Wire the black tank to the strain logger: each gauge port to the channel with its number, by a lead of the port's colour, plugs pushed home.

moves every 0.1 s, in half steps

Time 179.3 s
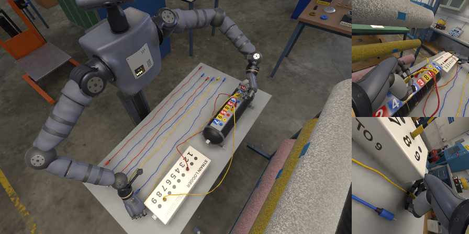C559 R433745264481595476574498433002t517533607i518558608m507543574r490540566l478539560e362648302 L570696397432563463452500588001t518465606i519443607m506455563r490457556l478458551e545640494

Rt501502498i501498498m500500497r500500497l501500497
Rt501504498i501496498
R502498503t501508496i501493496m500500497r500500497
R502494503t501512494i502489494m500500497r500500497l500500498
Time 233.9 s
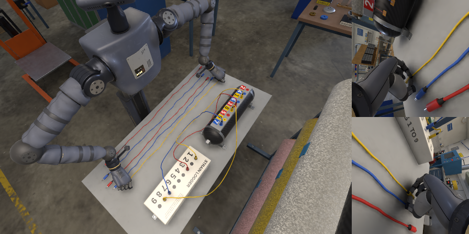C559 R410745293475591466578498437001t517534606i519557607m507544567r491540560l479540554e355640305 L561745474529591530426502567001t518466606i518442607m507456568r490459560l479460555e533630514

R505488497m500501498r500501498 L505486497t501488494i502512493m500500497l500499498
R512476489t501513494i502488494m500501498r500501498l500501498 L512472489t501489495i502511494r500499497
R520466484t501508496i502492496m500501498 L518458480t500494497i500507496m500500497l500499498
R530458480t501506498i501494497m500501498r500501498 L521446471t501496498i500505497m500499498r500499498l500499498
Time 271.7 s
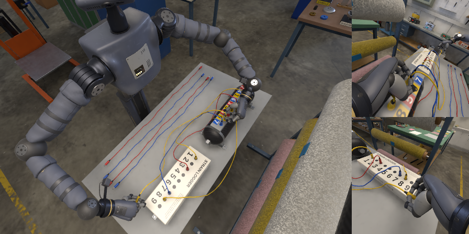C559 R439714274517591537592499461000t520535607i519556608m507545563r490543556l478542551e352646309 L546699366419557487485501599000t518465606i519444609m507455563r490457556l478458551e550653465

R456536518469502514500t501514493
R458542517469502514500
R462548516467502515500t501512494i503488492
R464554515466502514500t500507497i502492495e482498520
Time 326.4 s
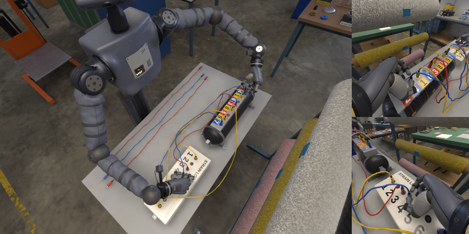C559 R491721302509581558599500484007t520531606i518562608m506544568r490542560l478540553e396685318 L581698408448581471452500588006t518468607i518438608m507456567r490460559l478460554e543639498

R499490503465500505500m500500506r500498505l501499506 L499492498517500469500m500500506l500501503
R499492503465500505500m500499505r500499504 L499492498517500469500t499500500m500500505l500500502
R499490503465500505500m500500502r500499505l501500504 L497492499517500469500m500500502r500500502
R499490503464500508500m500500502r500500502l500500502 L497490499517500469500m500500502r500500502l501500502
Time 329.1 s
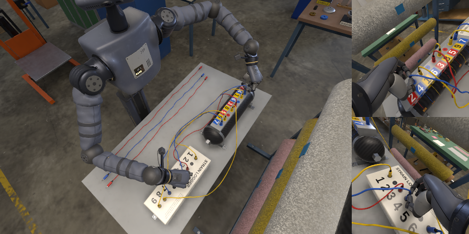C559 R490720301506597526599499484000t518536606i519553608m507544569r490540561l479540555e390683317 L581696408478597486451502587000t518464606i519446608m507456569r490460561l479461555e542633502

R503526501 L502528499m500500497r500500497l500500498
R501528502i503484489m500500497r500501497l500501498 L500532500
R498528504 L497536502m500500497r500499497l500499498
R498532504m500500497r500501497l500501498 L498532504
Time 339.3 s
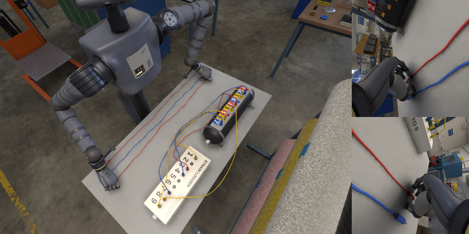C559 R393745293477591465582498442001t518534606i519557608m506543568r490541560l479540555e339669380 L537745478524591534417501556001t518466606i518443607m506456568r490460561l479460555e533635512

hold
Rt500503499i500497499 Li501503499
R502496499t501505497i501495497m500501498r500501499 L502498499t500496498i501505498l500500499
R505488494t501506497m500500497r500501498l500501498 L508488494t500495498m500499498r500499498l500499498
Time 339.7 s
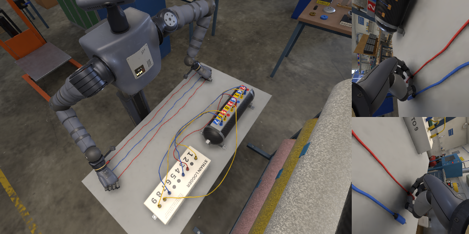C559 R393744292477591465582499442001t518534606i519557608m506544567r490541560l479540554e339669380 L538744478524591534417501556001t518466606i519443608m506456568r490459561l479460555e533635512

R514478488t500507497i501493497m500500497r500501497 L515476487498500501500t500494498i501506497m500500497r500499497
R525468483m500500497l500501498 L524464479495502503500i501507497m500500497l500499498
R536460478m500501498r499501498l500501498 L532452469493504507500m500500497r499499498l500499498
R548452474504500499500t501507497 L538444457489506515500m500499498r499499498
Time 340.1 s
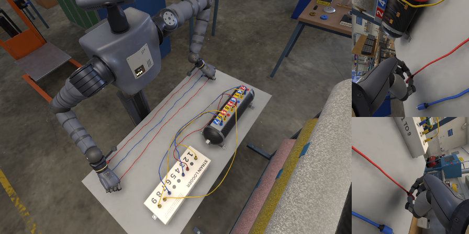C559 R400737289477591465582499442001t517534606i518557608m506544564r490542557l478542551e339670376 L543736472521593530418499558001t517466606i518443608m506456564r490458557l478459552e530627516

R558450475509498499500 L542438445486508519500
R565450478514494495500 L541434436485510520500t501493497i502507496r500499499l500500499
R568452483520490494500 L536432432483510521500t500494497i501507496
R569454487523490494500 L531432428482510520500t501494497
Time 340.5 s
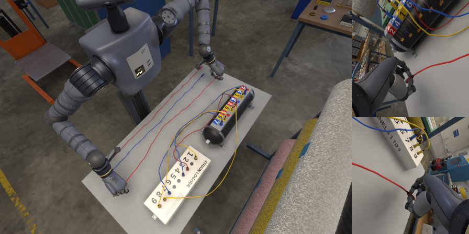C559 R414726285481595475585503447001t517534606i518557608m506545564r490542556l478542551e340671360 L551721457508598518423494564001t517465606i518443608m506455563r490457556l478458551e523617522

R569454491524490493500 L524434425480510521500
R571454498526490492500 L519436424481510522500
R570456500526488492500 L515436422481510522500
R570458503526488492500t501508496i502492495m500501499r500501499 L509438421481512522500
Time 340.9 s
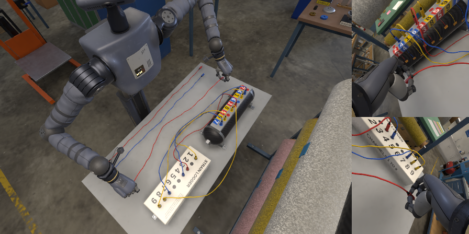C559 R430716285488599492589508455001t517534606i518557608m506545564r490542556l478542551e344669339 L555707440493600504430492571001t518465606i518443608m506455563r490457556l478458551e523616522

R569460506528488491500t501509496i502491494 L505440419483512524500
R569460509529488492500t501508497i502492495e542496430 L502442418483510524500
R568462511529488492500t501509496i501491494 L500444418481510522500
R569464513530488491500t501508496i501492495 L494446417481510522500
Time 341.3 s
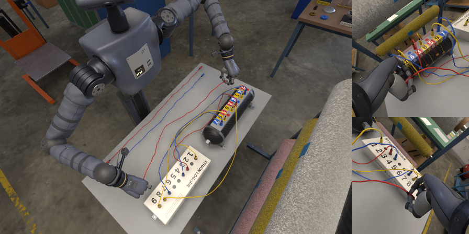C559 R443709287492599510593511464002t517534606i519557608m506545563r490543556l478542551e353667323 L555695423478597493437491577001t518465606i518443608m506455563r490457556l478458551e529620518

R568466514532486490500t501507497 L491448416481510525500
R567470517532486490500t501509496i502491495 L490452415481512525500
R567474517532486490500t501510495i502490494 L490456415481512525500
R566478518532486490500t501507497i502493496 L490462417481510525500
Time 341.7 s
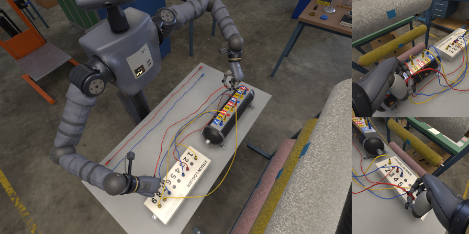C559 R460701292497593536597512479002t518534607i518556608m506545563r490543556l478542551e366669313 L552683402457588482447492584001t518465606i518443608m506455563r490457556l478458551e537626509

R564482519532486490500i501493496 L487468421481510522500
R558490518532488490500 L488476426481510522500
R555496516532488490500 L489484427481510522500
R553506514532486490500 L490494432481510522500
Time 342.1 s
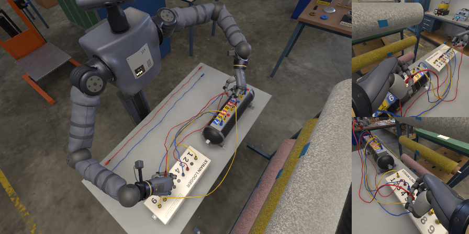C559 R473699297498582558599508492002t518534607i518556608m506545563r490543556l478542551e382674309 L548678385441577474455495589001t518465606i518443608m506455563r490457556l478458551e545633497

R550518512532486490500 L492506438481510522500e522534447
R544534508532486490500 L495526443483508521500
R541546506529488490500 L499542450485508520500
R529558504522492493500t501508496i502492495 L500556464
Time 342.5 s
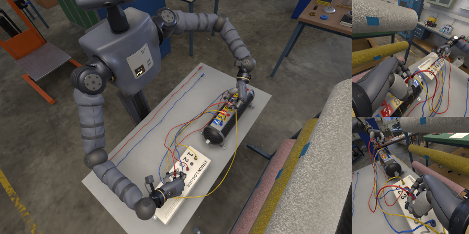C559 R483707300496566575600502503002t518534607i518556608m506545563r490543556l478542551e398679310 L547684373428563471462499592001t518465606i518443608m506455563r490457556l478458551e549643485

R517564500512494497500t501509495i502491494 L501562477t500494497i502507495
R509554499506498498500t501511494i502489493 L500554490t500494498m500500499
R502540499t501512494i502488493 L501540497t500493497i501507496
R499522498t501511494i502489493 L499524503500500500500t501492496i501508496
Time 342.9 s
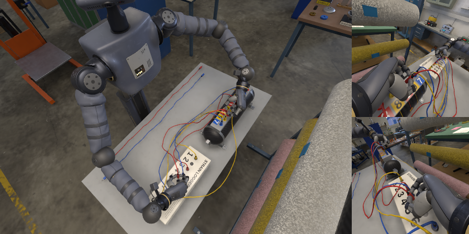C559 R485717300496563578600500505002t518534607i519556608m506545563r490543556l478542551e405681312 L548694370428563471462500592001t518465606i519443608m506455562r490457556l478458550e548650481

Rt500507497i501493496 Lt501490495i501509495
Lt501489495i502511494
Lt501487494i502512493
Lt502486493i503513492
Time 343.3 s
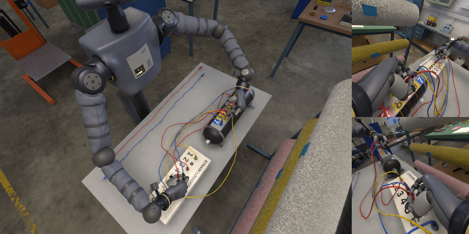C559 R485718299496563578600500505002t518534607i518556608m506545563r490543556l478542551e405681312 L548695370428563471462500592000t517464606i523444608m506455562r490457556l478458550e548650480

Lt502485492i502514491
hold
hold
hold
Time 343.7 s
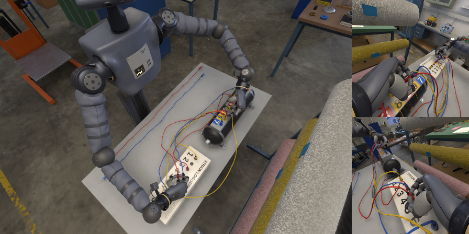C559 R485718299496563578600500505002t518534607i518556608m506545563r490543556l478542551e405681312 L548695370428563471462500592000t517464606i518444609m506455562r490457556l478458550e548650480

hold
hold
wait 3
R502510496 L496514505499498503500
R503518493500498500500 L494524509
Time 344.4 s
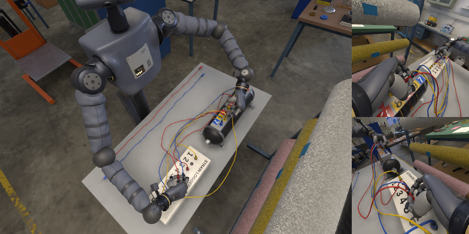C559 R485719299496563578600500505002t518534607i518556608m506545563r490543556l478542551e406681312 L548696371428563470461500592000t517464606i518444609m506455562r490457556l479458550e548651481

R502512496 L494518509
hold
R500500500
L495508503
hold
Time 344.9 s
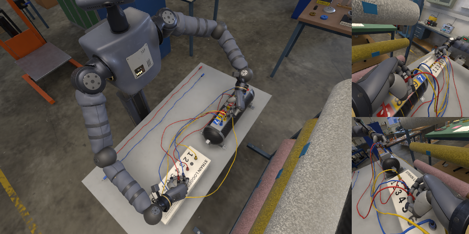C559 R485720298495563578600500506002t518534607i518556608m506545563r490543556l478542551e407681311 L547697371429563470461500592000t517464606i518444609m506455562r490457556l479458550e547651481

hold
hold
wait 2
R500500500 L495510506498498504500
R502502499499502498500 L495512506
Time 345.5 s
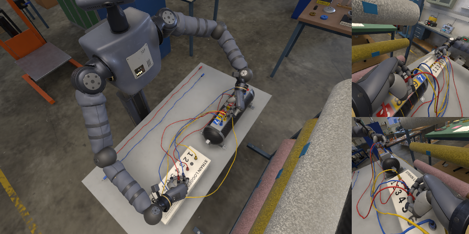C559 R485720298495563578600500506002t518534607i518556608m506545563r490543556l478542551e407681311 L547697371429563470461500592000t517464606i518444609m506455562r490457556l479458550e547651481

R502504499 L496514508
R500506500 L497516507
R500508500 L496516505
R502506499 L496516505
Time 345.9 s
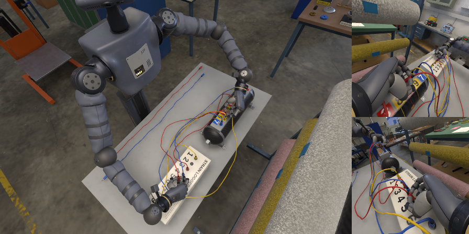C559 R485721298497563577600499505002t518534607i518556608m506545563r490543556l478542551e407681312 L548698371429563470461501592000t517464606i518444609m506455562r490457556l479458549e547652481

R502504499 L496516505
Ri502492495
Rt500509496i502491494
Rt501511495i503489493
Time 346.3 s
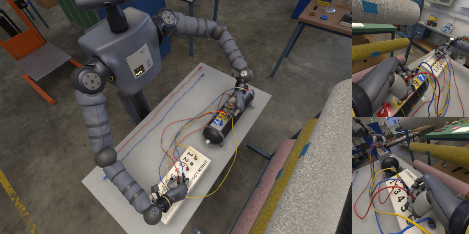C559 R485722298497563577600500505002t518534607i519556608m506545563r490543556l478542551e408681312 L548699371429564470461501592000t517464606i518444609m506455562r490456555l479458549e547652481

Rt501513494i502488492 L496512505
Rt501514492i500487491 L495502506
Rt500515492i496489492 L495492506499500506500
Rt501515492i499488492 L495492506497508507500
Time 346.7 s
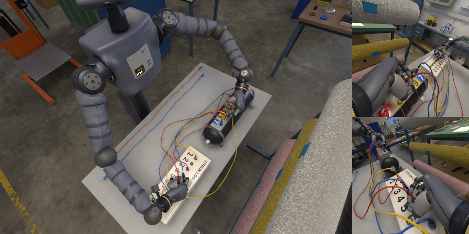C559 R485722298496563577600500505001t518534607i521555608m506545563r490543556l478542551e407681312 L548697372428563471463500593000t517464606i518444609m506455562r490457556l478458550e547651481

L492494506498518504500e504502485
L491494504499522503500e506500481
L489496502499520503500e507502478
L494496502500512500500
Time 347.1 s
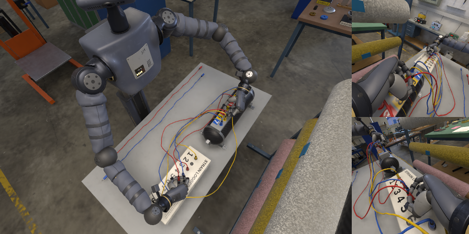C559 R485722298496563577600500505001t519534607i520555608m506545563r490543556l478542551e408681312 L546696373423562482477500597000t517464606i518444609m506455562r490457556l478458550e548652477

L497498502500504500500
hold
hold
hold
